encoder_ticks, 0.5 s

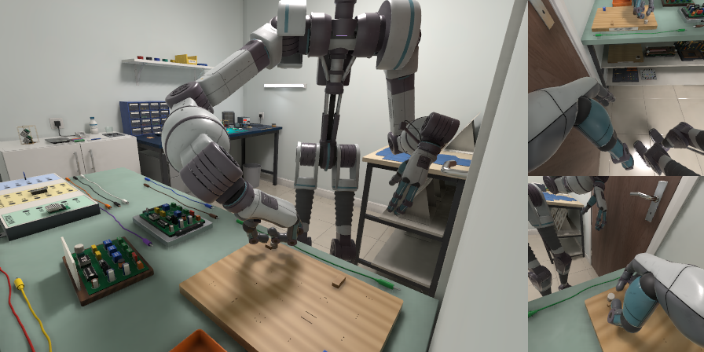R joints 54 39 -61 73 102 -84 -68, 590 -203 39, -34 -2 -94, -12 99 2, 9, tips 24 37 133, 26 79 135, 9 54 92. L joints -22 19 5 138 38 -91 10, 256 187 50, -40 -26 -88, -91 25 34, 119, tips 21 14 152, 30 -130 154, 6 -130 154. Torso joints 569. Base. Camera 1132 -182 376, -95 -8 -31, -9 100 2
2664,2493,1355,2881,3212,1087,1278,9,24,37,133,26,79,135,9,54,92,1802,2260,2101,3623,2475,1011,2158,119,21,14,152,30,-130,154,6,-130,154,569,0,0,2048

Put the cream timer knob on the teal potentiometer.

2644,2500,1355,2899,3206,1101,1280,9,25,38,133,26,79,135,8,55,93,1802,2260,2100,3623,2475,1010,2158,119,21,13,152,30,-130,154,6,-130,154,569,0,0,2048
